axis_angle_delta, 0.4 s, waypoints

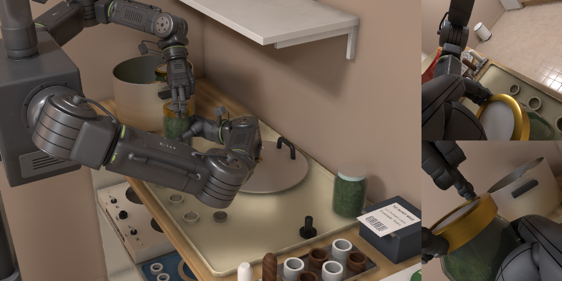R 398 80 144, -90 35 -25, 36 93 0, 75, tips 12 -8 104, 17 82 105, 4 79 106, -11 80 102, -23 78 90. L 410 79 214, 1 -1 -100, 24 97 -1, 68, tips 12 -2 105, 21 -82 106, 5 -82 105, -8 -36 47, -18 -35 43. Base. Camera -91 -1122 832, 39 78 -49, 89 -46 -3

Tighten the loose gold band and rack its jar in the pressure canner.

right position: -0.2 0.0 0.0; rotation: -0.68 -0.64 -0.35 0.5; gripper: 8.0; thumb: 0.0 -0.4 -0.2; index: 0.0 0.3 0.1; middle: 0.0 0.3 0.0; ring: 0.0 0.4 0.0; little: 0.0 0.3 -0.1
left position: -0.1 0.0 0.2; rotation: 0.97 0.20 -0.09 0.6; gripper: 5.2; thumb: -0.1 -3.9 -0.7; index: -0.3 1.9 0.1; middle: 0.0 2.1 -0.2; ring: 0.0 0.1 0.0; little: 0.0 0.0 0.0
base: 0.0 0.0 0.0
